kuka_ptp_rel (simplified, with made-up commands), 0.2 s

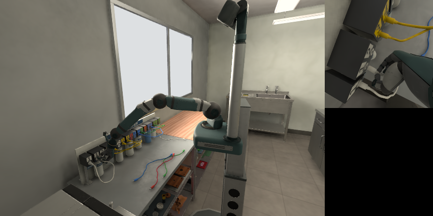R joints -24 71 60 25 142, 746 319 172, 54 65 -53, -9 -58 -81, 0, tips 17 33 106, 19 54 108, 6 44 74. Torso joints 794. Base. Camera -4 1002 768, 37 -90 -25, -93 -37 -4

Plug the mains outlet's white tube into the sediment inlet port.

PTP_REL {A1 0.47, A2 1.41, A3 -2.84, A4 1.48, A5 -0.40}
GRIP(0.0)
SET_thumb({thumb_x 2.0, thumb_y 12.8, thumb_z -8.0})
SET_index({index_x 2.6, index_y -11.6, index_z -8.5})
SET_middle({middle_x 0.0, middle_y -0.1, middle_z -1.6})
SET_base({forward -0.1, left 0.0, turn_left 0.07})
